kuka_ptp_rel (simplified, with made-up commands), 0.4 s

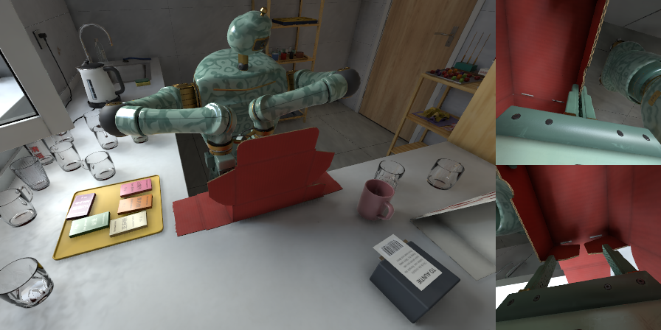R joints 123 44 -92 109 -117 114 -64, 523 -189 889, 1 0 -100, 100 3 1, 88. L joints 127 8 -99 104 -104 96 -24, 451 -32 861, 3 0 -100, -100 -1 -3, 3. Torso joints 143. Base. Camera 1051 -296 1369, -75 26 -61, 33 94 -1

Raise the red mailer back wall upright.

R: PTP_REL {A1 0.28, A2 -1.41, A3 -0.26, A4 -1.07, A5 0.02, A6 0.46, A7 -0.08}
R: GRIP(89.7)
L: PTP_REL {A1 4.02, A2 1.97, A3 1.82, A4 -0.59, A5 3.14, A6 3.34, A7 -5.77}
L: GRIP(23.6)
SET_base({forward -0.3, left 0.0, turn_left -0.04})
